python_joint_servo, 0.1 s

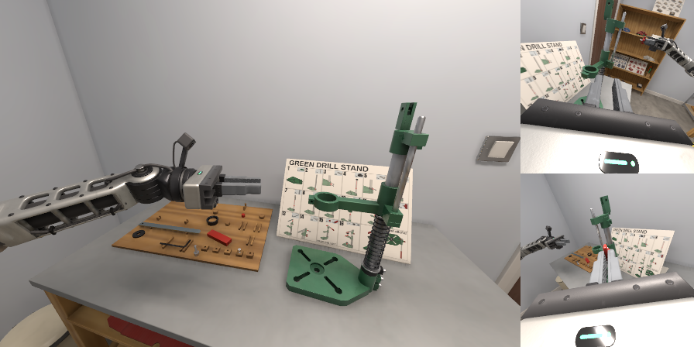R joints 109 99 -88 118 -22 39 -55, 411 -276 370, 60 80 -3, 80 -60 0, 5. L joints 55 84 -48 123 -17 29 -70, 417 167 306, 41 -91 -3, -91 -41 0, 20. Torso joints 354. Base. Head 22 20. Camera 126 36 448, 87 36 -34, 38 -92 0
right.servo_j([1.896, 1.722, -1.536, 2.058, -0.390, 0.674, -0.965])
right.gripper.move(0.005)
left.servo_j([0.966, 1.470, -0.842, 2.155, -0.296, 0.508, -1.227])
left.gripper.move(0.020)
torso.move(0.354)
base.move(0.000, 0.000, 0.000)
head.move(0.391, 0.351)

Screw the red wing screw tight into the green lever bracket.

right.servo_j([1.895, 1.730, -1.557, 2.066, -0.376, 0.667, -0.996])
right.gripper.move(0.000)
left.servo_j([0.970, 1.475, -0.873, 2.157, -0.264, 0.502, -1.278])
torso.move(0.378)
